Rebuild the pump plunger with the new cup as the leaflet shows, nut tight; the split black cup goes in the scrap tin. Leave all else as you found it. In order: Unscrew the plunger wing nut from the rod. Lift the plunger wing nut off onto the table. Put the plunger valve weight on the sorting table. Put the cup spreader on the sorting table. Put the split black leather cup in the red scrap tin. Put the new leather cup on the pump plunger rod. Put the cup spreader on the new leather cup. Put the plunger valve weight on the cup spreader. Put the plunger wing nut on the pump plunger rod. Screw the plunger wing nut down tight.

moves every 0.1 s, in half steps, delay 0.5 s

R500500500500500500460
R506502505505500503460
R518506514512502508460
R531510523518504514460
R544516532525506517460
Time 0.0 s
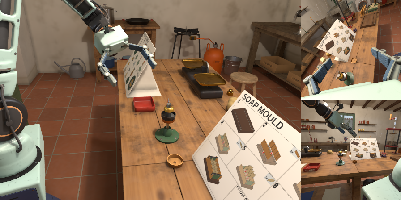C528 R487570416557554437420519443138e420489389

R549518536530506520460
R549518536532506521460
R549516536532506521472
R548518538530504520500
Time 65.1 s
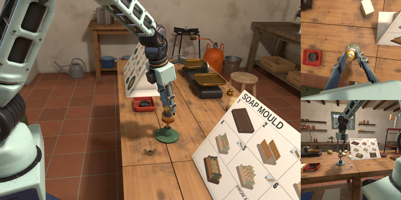C528 R517609439525596514548500412037e449496373

R500482500
R497466496
R492454489
R484456474498502504500
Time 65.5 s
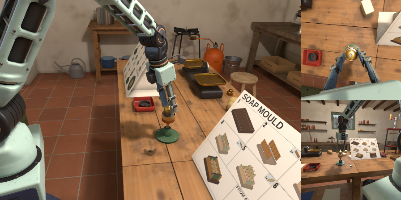C528 R517609439525596514548500412050e449496373

R470472453495504509500
R459492439494506512492
R455512430494506515500
R458536433494506517500
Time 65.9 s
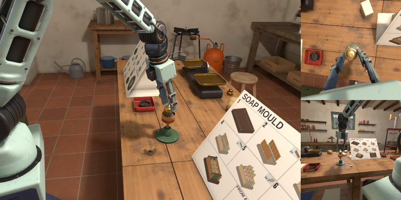C528 R516604438525596514548500412050e445494372

R466560444492506516500
R474580459492508516500e537516503
R479590467492508516500
R481586472493506514500
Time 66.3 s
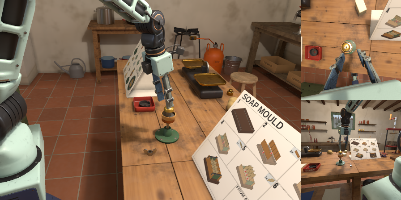C528 R508600425518598510544501410042e437490367

R485576477494506512500
R489560483494504508500
R496542491
R497528496
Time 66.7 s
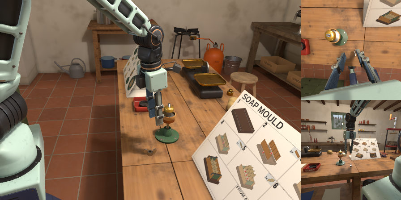C528 R502616415506600504539501408042e443493367

R498516499
R500510500
hold
hold
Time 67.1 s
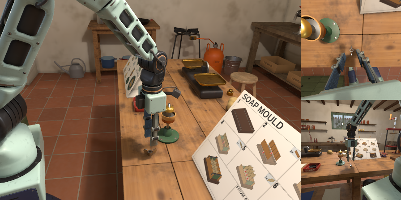C528 R499630411500600500537500407042e453498369

hold
hold
hold
R500512500
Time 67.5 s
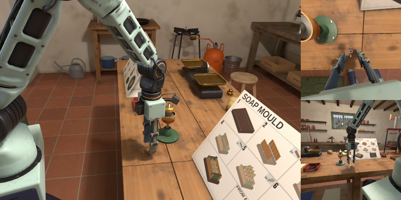C528 R499632411500600500537500407042e454499369

R500524500
R500532500
R500532500
R500526500
R500516500500500500460
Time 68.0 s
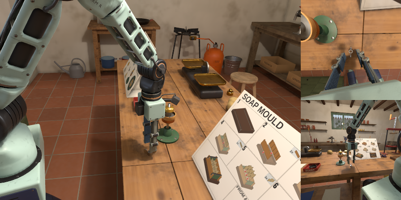C528 R499633411500600500537500407042e455500369

R498508499500500500460
R500502500500502500460
R500500500500502500464
hold
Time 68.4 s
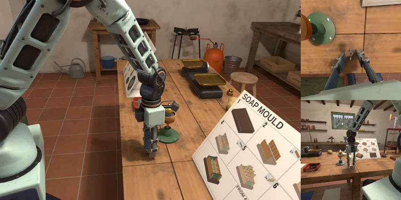C528 R499640411500600500537500407042e459503371

hold
hold
hold
R500484500
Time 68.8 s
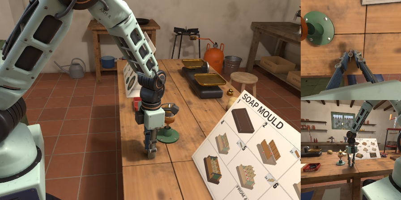C528 R499641411500600500536500407019e460503371

R501466503
R502438505
R505416507500502500500
R509402514502506501500
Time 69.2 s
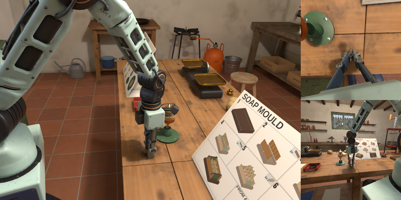C528 R499641411500600500536500407018e460503371

R514398521501508503500
R518396527499510502500
R518400530500510500500
R523410539500510500500
